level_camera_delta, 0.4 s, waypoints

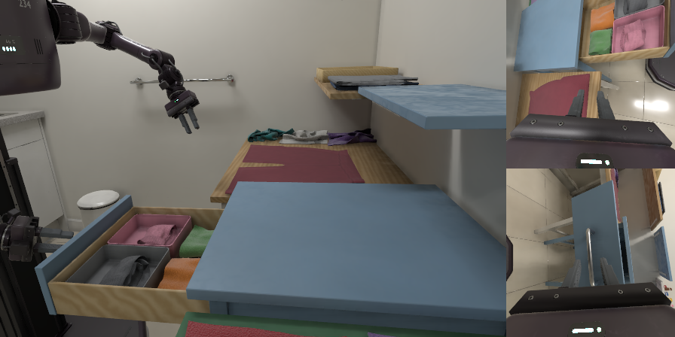R -519 442 714, 88 34 32, 38 -92 -5, 36. L -221 211 1056, 39 79 -47, -86 50 12, 24. Base. Camera 510, -1 33 94, 100 4 0

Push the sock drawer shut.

R535516514500500500500 L500500500500500500500 B500500500
